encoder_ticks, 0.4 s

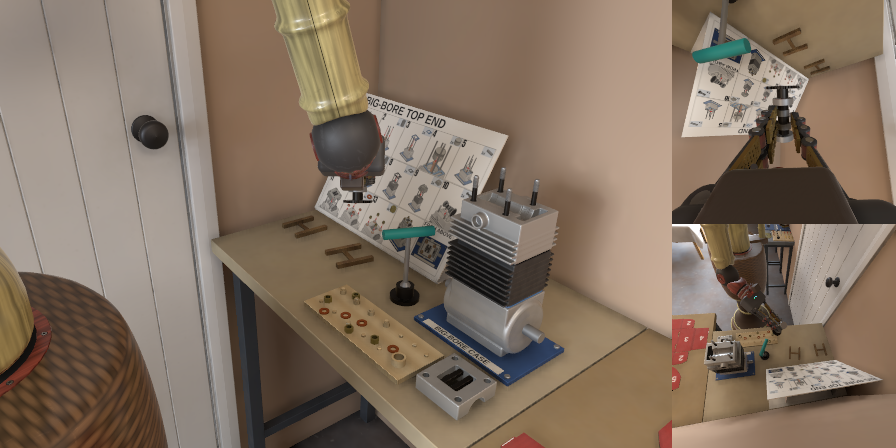R joints 17 17 38 108 121 51 15, 660 -3 234, 75 46 -48, -54 84 -4, 21. Torso joints 266. Base. Camera -58 -507 562, 71 54 -44, 61 -79 0
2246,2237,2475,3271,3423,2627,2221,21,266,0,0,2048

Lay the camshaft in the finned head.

2268,2247,2254,3280,2907,2477,2633,10,266,0,0,2048
